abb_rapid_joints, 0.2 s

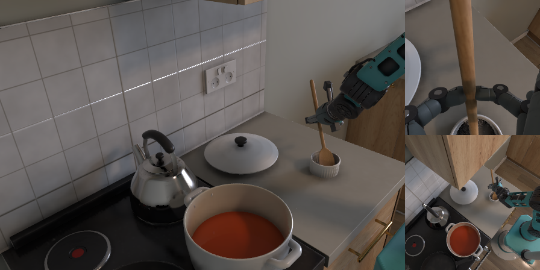R joints -10 15 137 33 -10 127, 469 -88 140, 62 -44 -65, -56 -83 3, 5, tips 0 -13 107, 19 73 119, 0 7 109, -19 65 122. Camera -37 840 693, 65 -57 -50, -68 -73 -5
MoveAbsJ [-10.0,15.5,136.9,33.1,-9.8,127.4], vmax, fine, tool0;
g_MoveTo 4.5;
Set_thumb [0.0,-12.6,106.9];
Set_index [19.3,72.6,119.0];
Set_middle [0.0,6.8,108.5];
Set_ring [-19.3,65.1,122.1];

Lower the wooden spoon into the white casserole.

MoveAbsJ [-2.5,17.4,128.9,22.8,0.8,118.2], vmax, fine, tool0;
g_MoveTo 0.0;
Set_thumb [0.0,2.3,97.2];
Set_index [19.3,74.4,117.8];
Set_middle [0.0,-18.3,85.5];
Set_ring [-19.3,64.8,122.2];
